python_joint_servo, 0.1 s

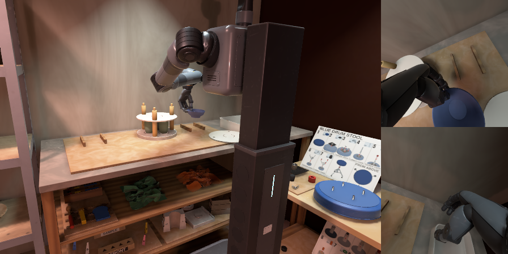R joints 64 85 -75 120 49 -64 84, 600 -296 1083, 1 0 -100, 94 -34 1, 50, tips 17 14 123, 27 80 124, 6 80 124, -16 80 121. L joints 58 13 -58 76 47 -93 84, 568 -76 966, -44 -16 -88, -83 -30 47, 0, tips 17 -40 123, 24 -54 124, 6 -54 124, -13 -48 120. Torso joints 757. Base. Camera -695 681 1240, 83 -50 -25, -51 -86 2
right.servo_j([1.111, 1.481, -1.304, 2.088, 0.852, -1.118, 1.459])
right.gripper.move(0.050)
right.move_thumb(0.017, 0.014, 0.123)
right.move_index(0.027, 0.080, 0.124)
right.move_middle(0.006, 0.080, 0.124)
right.move_ring(-0.016, 0.080, 0.121)
left.servo_j([1.021, 0.219, -1.015, 1.326, 0.817, -1.631, 1.474])
left.gripper.move(0.000)
left.move_thumb(0.017, -0.040, 0.123)
left.move_index(0.024, -0.054, 0.124)
left.move_middle(0.006, -0.054, 0.124)
left.move_ring(-0.013, -0.048, 0.120)
torso.move(0.757)
base.move(0.000, 0.000, 0.000)

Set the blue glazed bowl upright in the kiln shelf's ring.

right.servo_j([1.112, 1.479, -1.305, 2.088, 0.851, -1.120, 1.460])
right.move_thumb(0.017, 0.013, 0.124)
right.move_index(0.026, 0.080, 0.124)
right.move_middle(0.006, 0.079, 0.124)
left.servo_j([1.089, 0.278, -0.974, 1.371, 0.892, -1.695, 1.417])
left.move_thumb(0.022, -0.072, 0.106)
left.move_index(0.022, -0.034, 0.114)
left.move_middle(0.006, -0.045, 0.119)
left.move_ring(-0.013, -0.045, 0.118)
